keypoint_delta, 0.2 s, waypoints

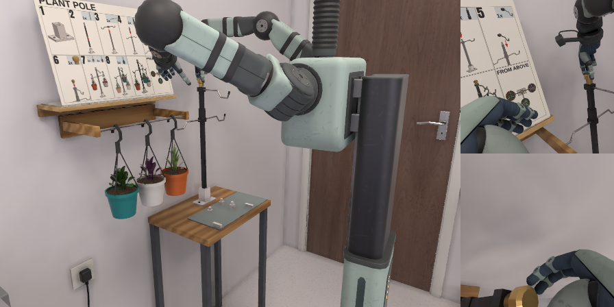R -120 66 1437, 12 99 -7, -25 10 96, 36, tips 13 15 104, 20 63 106, 6 64 105, -8 34 55. L -162 44 1095, 40 71 58, 63 24 -73, 81, tips 13 10 103, 18 -89 104, 3 -89 105, -11 -90 102. Base. Camera 1333, 0 26 97, 100 1 0

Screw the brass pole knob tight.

R498500491525501533481500499t500500500i500500500m500500500r500500500 L501500502500500500500500500 B500500500
